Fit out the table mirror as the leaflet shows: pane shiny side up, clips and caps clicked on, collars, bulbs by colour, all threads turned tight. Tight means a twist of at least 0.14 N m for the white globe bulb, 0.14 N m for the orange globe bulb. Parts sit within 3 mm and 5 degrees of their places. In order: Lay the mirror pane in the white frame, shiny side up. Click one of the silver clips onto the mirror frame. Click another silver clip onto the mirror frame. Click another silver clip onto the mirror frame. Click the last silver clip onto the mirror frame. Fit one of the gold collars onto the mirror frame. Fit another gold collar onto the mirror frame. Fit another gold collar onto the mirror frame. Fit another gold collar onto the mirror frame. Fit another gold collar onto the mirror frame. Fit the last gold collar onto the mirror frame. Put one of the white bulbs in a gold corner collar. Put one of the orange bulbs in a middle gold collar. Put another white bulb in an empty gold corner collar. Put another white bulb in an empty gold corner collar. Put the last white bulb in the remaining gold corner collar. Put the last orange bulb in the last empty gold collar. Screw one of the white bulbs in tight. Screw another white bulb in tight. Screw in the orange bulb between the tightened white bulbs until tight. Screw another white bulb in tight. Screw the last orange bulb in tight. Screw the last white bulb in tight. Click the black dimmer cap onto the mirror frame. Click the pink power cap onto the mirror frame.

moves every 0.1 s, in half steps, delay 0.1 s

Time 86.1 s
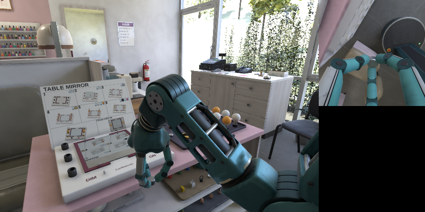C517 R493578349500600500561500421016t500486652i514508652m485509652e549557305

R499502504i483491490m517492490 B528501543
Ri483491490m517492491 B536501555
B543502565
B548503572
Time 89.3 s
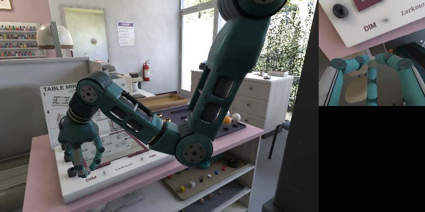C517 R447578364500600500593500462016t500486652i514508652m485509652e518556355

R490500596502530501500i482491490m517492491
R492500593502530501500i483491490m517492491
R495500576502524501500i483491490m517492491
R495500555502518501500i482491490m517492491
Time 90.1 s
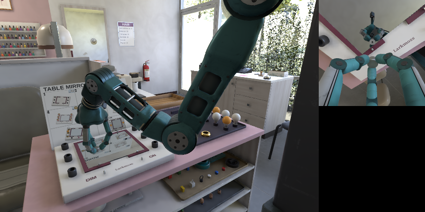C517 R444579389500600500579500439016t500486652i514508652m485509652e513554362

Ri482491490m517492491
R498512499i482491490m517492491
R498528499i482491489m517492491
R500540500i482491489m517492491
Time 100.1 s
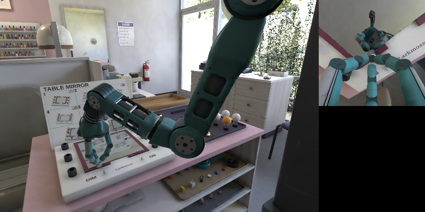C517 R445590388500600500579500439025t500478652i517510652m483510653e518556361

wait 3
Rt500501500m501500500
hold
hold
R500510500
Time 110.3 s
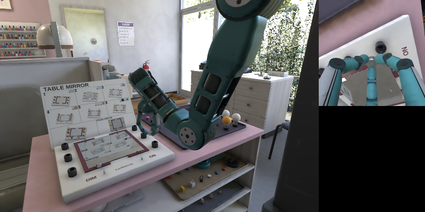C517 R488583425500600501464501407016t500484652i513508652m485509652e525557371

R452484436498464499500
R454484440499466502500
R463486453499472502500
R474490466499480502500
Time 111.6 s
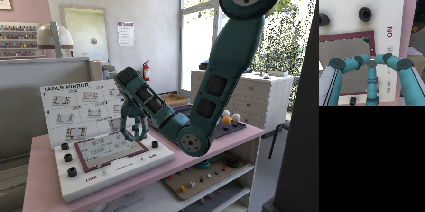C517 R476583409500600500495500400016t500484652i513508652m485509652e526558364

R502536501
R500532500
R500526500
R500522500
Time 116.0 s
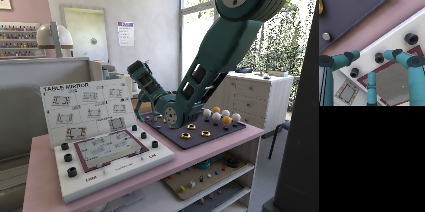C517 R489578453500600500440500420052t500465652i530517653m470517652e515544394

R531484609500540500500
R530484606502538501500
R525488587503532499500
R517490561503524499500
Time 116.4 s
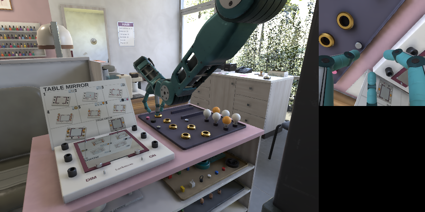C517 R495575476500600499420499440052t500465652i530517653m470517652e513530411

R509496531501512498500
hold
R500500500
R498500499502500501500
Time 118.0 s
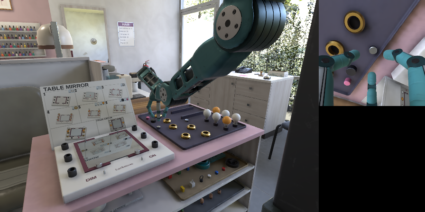C517 R497587482500600500415500447052t500465652i530517653m470517652e512539414

hold
R501520498t500505500i495497500m504498500
R501538498
R502548497m504498500
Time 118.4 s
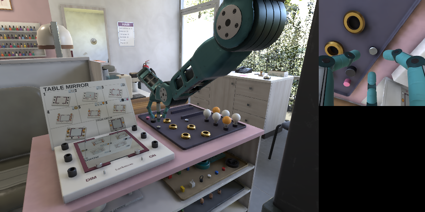C517 R497591481500600500415500447046t500469652i527515653m473516652e513540414

R501544498500500500500t500505500i495497500m504498500
R501538498i495497500m504498500
R500530500t500505500i495497500m504498500
R500524500t500505500i495497500m504498500
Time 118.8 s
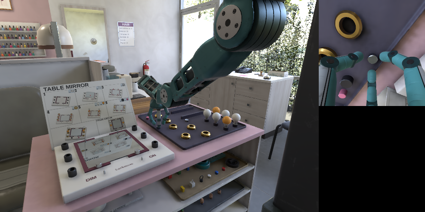C517 R497599481500600500415500447035t500474652i521512653m477513652e513540414

R500518500t500505500i495497500m504498500
R500510500t500505500i495497500m504498500
R500504500t500505500i495497500m504498500
Rt500505500i495497499m504498500
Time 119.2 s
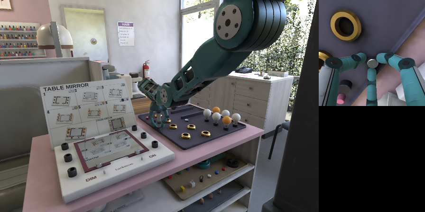C517 R497602481500600500415500447024t500480652i516509653m481511652e513540414

Rt500505500i495497499m504498500
Rt500505500i499499499m502499500
Rt500502499i496498498m503498498
Rt500506496i490494494m510495495
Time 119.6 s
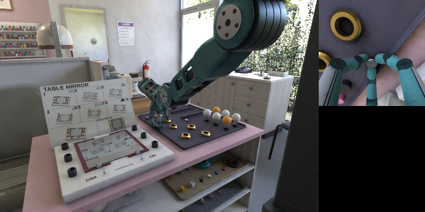C517 R497602481500600500415500447019t500484653i515508653m483510653e513540414

Rt500510494i483491491m516491492
Rt500512494i483490490m517491491
Ri484491491
R500496500
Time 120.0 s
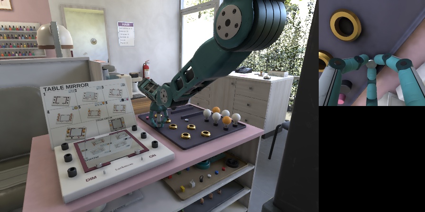C517 R497602481500600500415500447016t500484652i512507652m484510652e513540414

R500472500
R495450497500498500500
R470442484500490500500
R441448470498480499500
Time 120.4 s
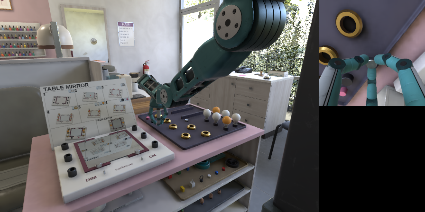C517 R496595481500600500416500446016t500484652i512507652m484510652e513541413

R418460458498472499500
R409470453500468500500
R406478451500468500500
R406478451500468500500
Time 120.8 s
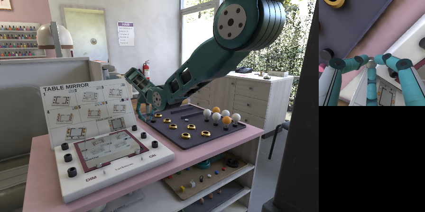C517 R477587471500600500430500428016t500484652i512507652m484510652e504541407

R406476454500468500500
R405476453499466502500
R405476453499468502500
R411478454500470500500
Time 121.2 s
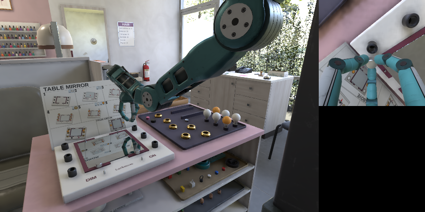C517 R460583463500600500447500416016t500484652i512507652m484510652e497540403

R429482463500474500500
R448486474500482500500
R473492486499490502500i485492492
hold
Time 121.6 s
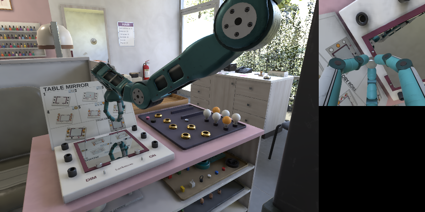C517 R446579455501600500461500408016t500484652i513507652m484510652e489535398

hold
hold
hold
hold
R501516498
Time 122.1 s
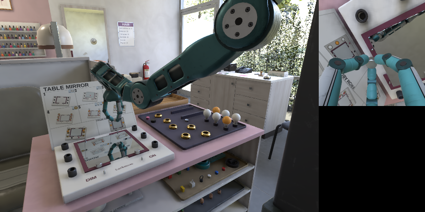C517 R446579455500600500461500408016t500485652i513507652m484510652e489535398

R501532498
R502542497
R501540498
R502536497
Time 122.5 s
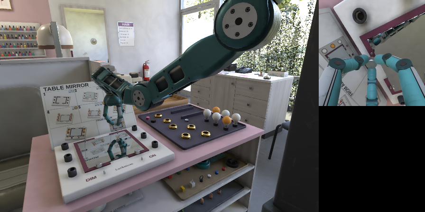C517 R447586455500600500461500408016t500485652i513507652m484510652e490537398

R501530498
R500526500
R500524500
R500518500
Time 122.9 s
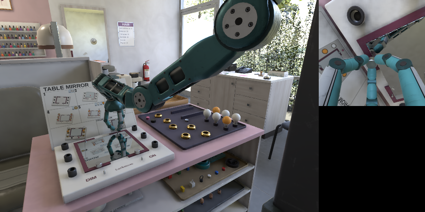C517 R447592455500600500461500408016t500485652i513507652m484510652e491538397

R500514500
R500510500
hold
hold
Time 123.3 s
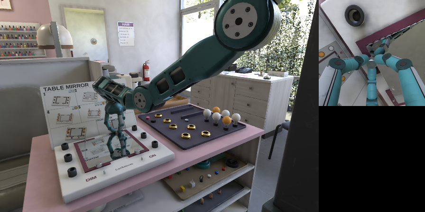C517 R447594455500600500461500408016t500484652i513507652m484509652e491538397

R500506500i485493492
R500512500i485493492m517490491
R500516500i485493492
R500518500i485493492
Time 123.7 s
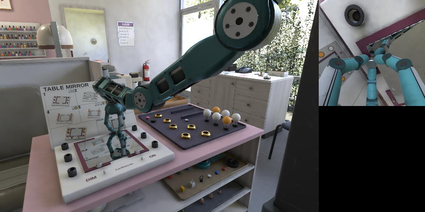C517 R447594455500600500461500408016t500484652i513507652m484509652e491538397

R500520500i485493492m516491491
R500522500i485493492
Ri485493492
Ri484491491m515491492
R500514500
R500508500
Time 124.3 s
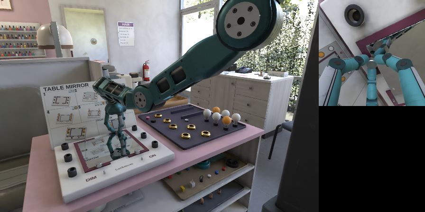C517 R447594455499600501461500408016t500485651i512507652m484509651e491538397

R500500500
R501496498
R501496498
hold
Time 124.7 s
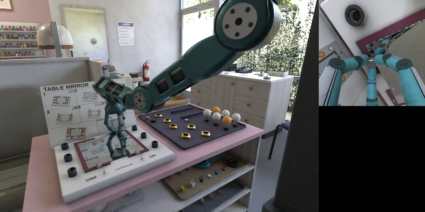C517 R447594455500600500461500408016t500484652i512507652m484509652e491539397

hold
hold
R500498500
R500496500
hold
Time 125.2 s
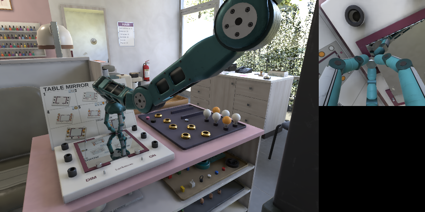C517 R447593455500600500461500408016t500484652i512507652m484509652e491539397

hold
hold
R497502501
R495502501
R495502501
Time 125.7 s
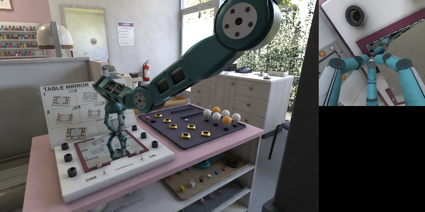C517 R447593455500600500461500408016t500484652i512507652m484509652e491538397

hold
hold
Rt500509496i488493494m512493494
Rt500503499i496498498m504498498
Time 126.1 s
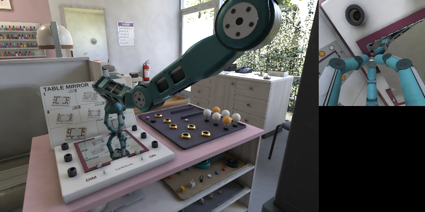C517 R446594455500600500461500408016t500484652i513507652m484509652e490538397

Rt500499500i501500500m499500500
Rt500499500m499501500
Rt500498500i501501500m498501500
Rt500498500i501501500m498501500
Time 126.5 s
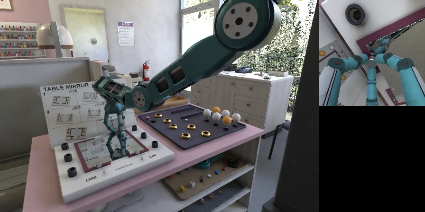C517 R446594455500600500461500408021t500482652i515509653m482510652e490538397

Rt500495499i505503499m496502500
Rt500495499i506504499
Rt500496500m498501500
Rt500498501i503502501
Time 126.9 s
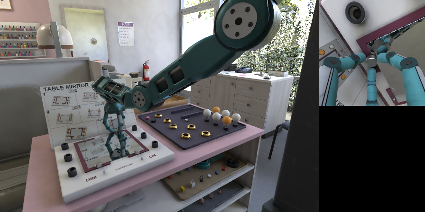C517 R446594455500600500461500408031t500477651i520512652m479512652e490537397

hold
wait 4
R500496500
R500490500
R500484500
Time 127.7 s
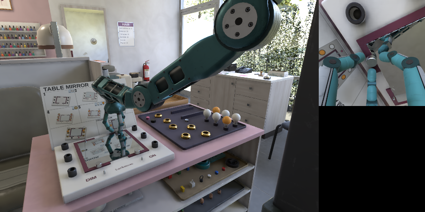C517 R446593455500600500461500408033t500476652i522512653m479512652e490537397

R500480500
R500486500
R500494500
hold
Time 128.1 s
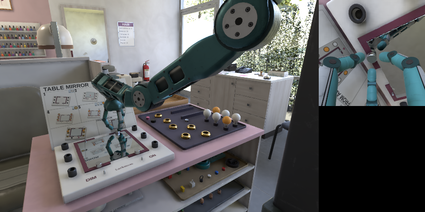C517 R446590455500600500461500408033t500476652i522512653m479512652e490537397

hold
Rt500505500i495497500m503498501
hold
Rt500505500i495497500m504498500
Rt500505500i495497500m505497500
Rt500505500i495497500m505497500
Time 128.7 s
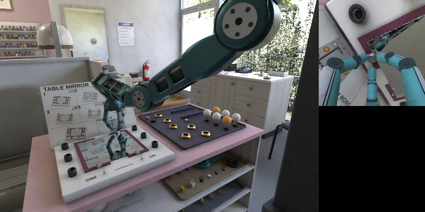C517 R446590455500600500461500408021t500482653i516509653m483510653e490537397

Rt500505500i495497500m505497500
Rt500505500i495497500m505497500
Rt500505500i495497500m505497500
Rt500505500i495497500m505497500
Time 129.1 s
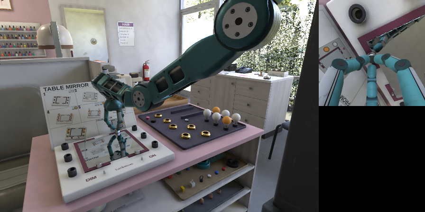C517 R446590455500600500461500408008t500488653i510506653m489507653e490537397

Rt500505500i494497500m505497500
Rt500505500i495497499m505497499
Rt500501499i497498498m502499498
Rt500505498i493496496m506496497
hold
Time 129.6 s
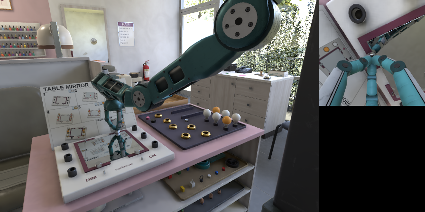C517 R446590455500600500461500408000t500492653i507504653m492504653e490537397

Rt500505498
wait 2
R500504500
R500508500
R500512500
R500514500
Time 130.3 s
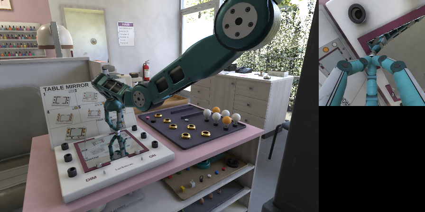C517 R446591455500600500461500408000t500492653i507504653m493504653e490537398

R500518500t500506497i491495495m508495495
Rt500511494i485491491m514492491
R500518500t500514492i481489488m518490488
R499516502
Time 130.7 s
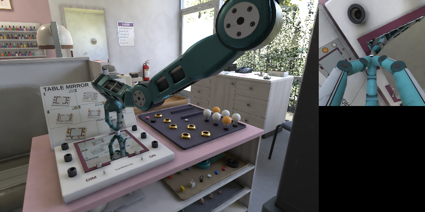C517 R446591455500600500461500408000t500493652i506503653m494504652e490537398

R499510502
R499504502
R499498502
R499494502
R500494500
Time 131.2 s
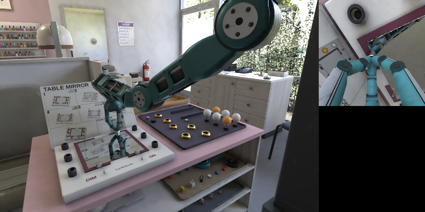C517 R446591455500600500461500408000t500493652i506503653m494504652e490537397

hold
hold
hold
Ri482490488
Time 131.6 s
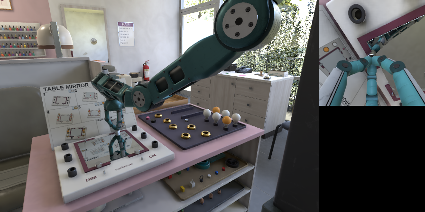C517 R446590455500600500461500408000t500493652i506503653m494504652e490537397

Rt500505495i491495492m509495493
Rt500492499i505503498m495503498
Rt500483500i515509500m485509500
Rt500483501i516509501m485509501
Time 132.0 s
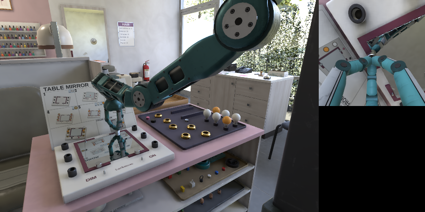C517 R446590455500600500461500408002t500489651i508504651m492505651e490537397

hold
hold
Rt500499500i502501500
hold
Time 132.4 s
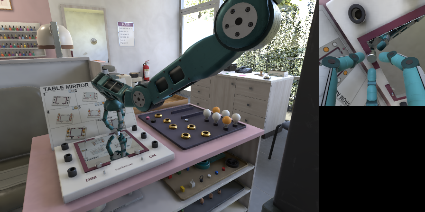C517 R446590455500600500461500408033t500475652i522512653m479512652e490537397

Rt500501500i499500500m501500500
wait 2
R500508500
R500518500
R500520500
R500516500
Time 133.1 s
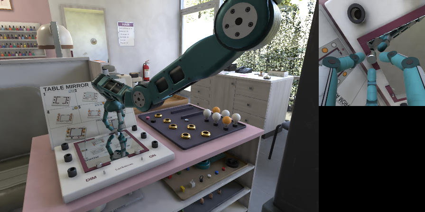C517 R446592455500600500461500408033t500476652i521512653m479512652e490537397

hold
hold
R502500501
hold
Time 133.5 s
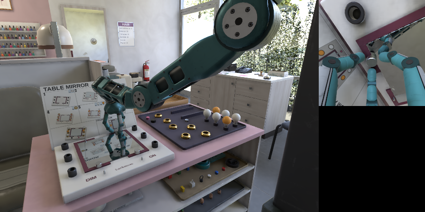C517 R446594455500600500461500408033t500476652i521512653m479512652e490538397

hold
hold
Rt500504500i495497500m504498500
hold
Rt500504500m504498500
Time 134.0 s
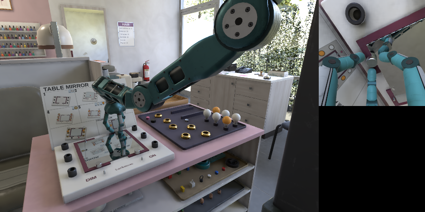C517 R446594455500600500461500408029t500477652i519511653m480511652e490538397

Rt500504500i495497500m504498500
Rt500504500i495497500m504498500
Rt500504500i495497500m504498500
Rt500499500i498499499m501499500
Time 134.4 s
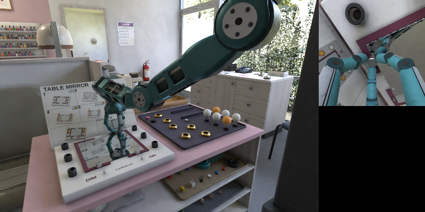C517 R446594455500600500461500408019t500482653i515509654m484509653e490538397

Rt500504498i492495495m507496496
Rt500510495i486492491m513492492
Rt500513494i483490490m516490490
Rt500508496i488493493m511494494
Ri488493494
Rt500507497
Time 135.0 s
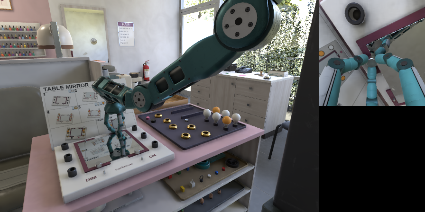C517 R446594455500600500461500408017t500483652i514508653m485508652e490538397

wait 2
R500498500
R500496500
R500494500
R500492500
Rt500509496i487492493m512493494
R500492500t500511495i485491491m514492492
Rt500512494i483490490m515491491
hold
Rt500509496i487492493m512493494
Rt500503499i496497498m504498498
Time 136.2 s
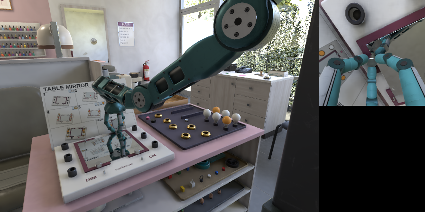C517 R446594455500600500461500408017t500483652i514508653m485508652e490538397

R500494500500502500500t500499500i501500500m499500500
Rt500499500i501501500m499501500
R500498500500502500500t500498500i501501500m498501500
Rt500497500i501501499m498501500
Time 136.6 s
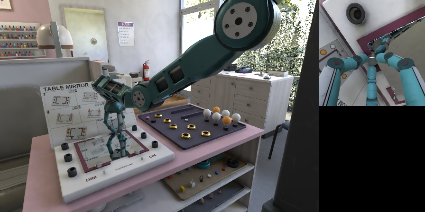C517 R446593455500600500461500408020t500482652i516510653m484509652e490537398

Rt500494500i506503499m495503500
R500504500500502500500t500489500i510506499m490506500
R501498498t500488500i511507500m489506500
R503474499
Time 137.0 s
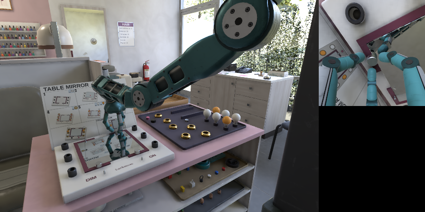C517 R446593455500600500459500409041t500471652i525514652m476514652e490537398

R508452502
R534452518m498501500
R564466533
R586486547
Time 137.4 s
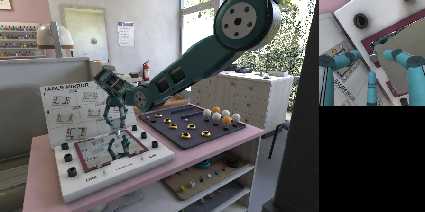C517 R450585457500600500459500409050t500467652i529517653m472516652e491538398

R596498550
R598506551
R598504551
R598504551
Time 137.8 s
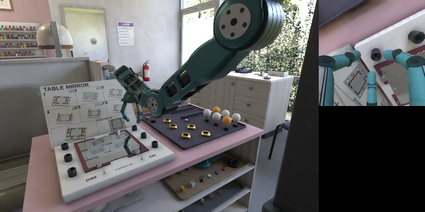C517 R472585469500600500459500409050t500467652i529517653m471516652e505545403

R596504550501498498500
R597506553
R597506553
R598506551500500500500
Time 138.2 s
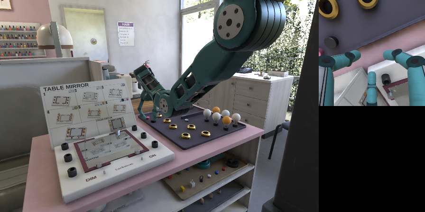C517 R492586479500600500460500408050t500467652i529517653m471516652e515547408

R596504550
R596504550
R596504550
R596504550
